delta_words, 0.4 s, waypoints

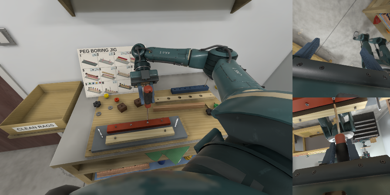R 6 310 325, 15 62 -77, 98 2 21, 30. L -558 211 -189, 0 100 0, 81 0 59, 110. Base. Head -36 42. Camera 500, 0 67 74, 100 0 0

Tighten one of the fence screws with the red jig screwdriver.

R down 8 near 1 tipaway 0 close 30 L right 0 B500500500
